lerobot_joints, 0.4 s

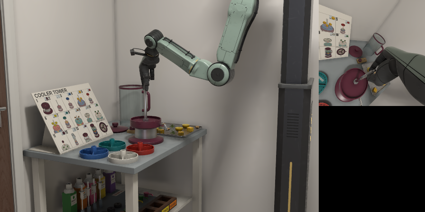R joints 4 10 111 -29 -96 44, 582 -120 268, 0 0 -100, 54 -84 0, 1, tips 18 41 148, 22 69 150, 8 54 76, -13 52 68. Torso joints 832. Camera -238 1842 548, 35 -92 -17, -93 -36 -1
{"j1.pos": 3.8, "j2.pos": 10.1, "j3.pos": 111.1, "j4.pos": -29.0, "j5.pos": -96.1, "j6.pos": 43.8, "grip.pos": 1, "thumb_x.pos": 18.3, "thumb_y.pos": 41.3, "thumb_z.pos": 148.2, "index_x.pos": 21.9, "index_y.pos": 68.8, "index_z.pos": 150.2, "middle_x.pos": 8.4, "middle_y.pos": 53.7, "middle_z.pos": 76.2, "ring_x.pos": -13.4, "ring_y.pos": 51.6, "ring_z.pos": 67.6, "t1.pos": 832.5}

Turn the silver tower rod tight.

{"j1.pos": -0.4, "j2.pos": 17.7, "j3.pos": 100.3, "j4.pos": -40.3, "j5.pos": -111.1, "j6.pos": 70.9, "grip.pos": 0, "thumb_x.pos": 21.2, "thumb_y.pos": 52.6, "thumb_z.pos": 144.5, "index_x.pos": 23.6, "index_y.pos": 57.3, "index_z.pos": 146.3, "middle_x.pos": 8.4, "middle_y.pos": 53.0, "middle_z.pos": 76.7, "ring_x.pos": -13.4, "ring_y.pos": 50.8, "ring_z.pos": 68.1, "t1.pos": 832.5}
